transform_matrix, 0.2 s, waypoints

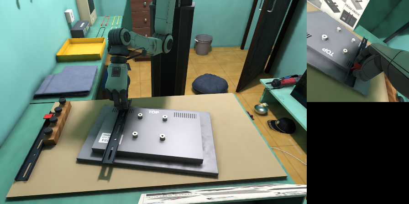R 534 -108 86, -3 1 -100, 100 7 -3, 15, tips 19 39 147, 31 74 150, 8 72 150, -13 52 68. Base. Camera 1128 142 595, -76 -16 -62, -20 98 -1
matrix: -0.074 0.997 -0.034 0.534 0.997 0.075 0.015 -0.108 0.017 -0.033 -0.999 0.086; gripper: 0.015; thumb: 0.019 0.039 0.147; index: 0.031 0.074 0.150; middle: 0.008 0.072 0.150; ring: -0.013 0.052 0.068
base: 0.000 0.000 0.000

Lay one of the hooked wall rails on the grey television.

matrix: -0.071 0.997 -0.031 0.534 0.997 0.072 0.015 -0.109 0.017 -0.030 -0.999 0.085; thumb: 0.019 0.038 0.147; index: 0.032 0.074 0.150; middle: 0.008 0.073 0.150
